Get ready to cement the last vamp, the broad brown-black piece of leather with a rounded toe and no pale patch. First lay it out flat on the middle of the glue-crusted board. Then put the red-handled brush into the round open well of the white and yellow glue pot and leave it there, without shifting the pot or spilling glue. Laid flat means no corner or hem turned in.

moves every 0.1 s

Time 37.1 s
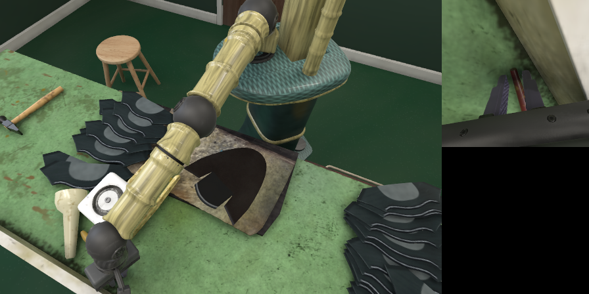C556 R436690265481596481432473432021e489614340

hold
hold
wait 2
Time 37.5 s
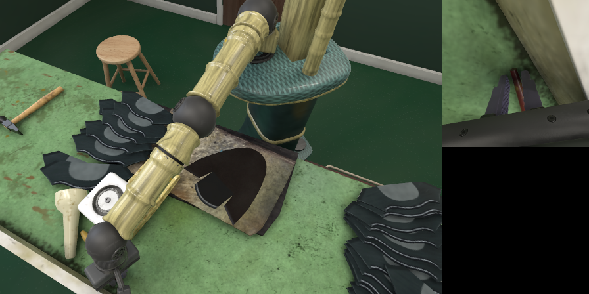C556 R436691265481596481432473432019e489615340

R499505499500500501481
hold
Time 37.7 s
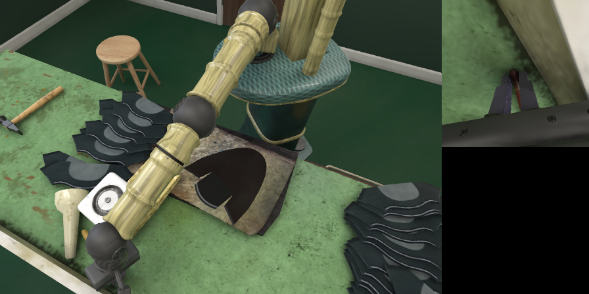C556 R436691265480596481432473432012e489615340

R499503500500500500500
hold
